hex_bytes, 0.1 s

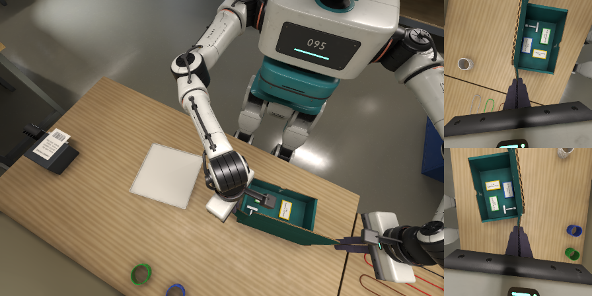R 51 615 100, 11 99 -8, -58 0 -81, 2. L 341 615 2, -13 99 1, 3 -1 100, 2. Base. Camera 809, 3 91 42, 100 -3 0

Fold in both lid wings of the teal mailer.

7E58227FD7A18169F6FAD87A83281885F80B614F9F800800800
